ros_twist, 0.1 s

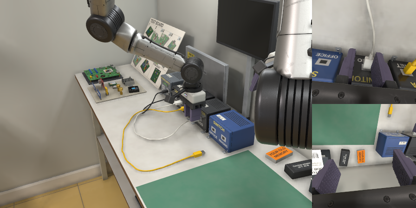R 171 -189 274, 1 29 -96, 21 94 29, 94. L 295 115 73, 0 0 -100, 49 87 0, 31. Base. Camera -518 -371 604, 70 56 -45, 61 -79 -5

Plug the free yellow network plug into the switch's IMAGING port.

right_twist: {linear: {x: 0.000, y: 0.000, z: 0.000}, angular: {x: 0.00, y: 0.00, z: 0.00}}
right_gripper: {position: 0.094}
left_twist: {linear: {x: -0.203, y: -0.139, z: -0.010}, angular: {x: 0.00, y: 0.00, z: 0.00}}
left_gripper: {position: 0.031}
cmd_vel: {linear: {x: 0.000, y: 0.000}, angular: {z: 0.00}}
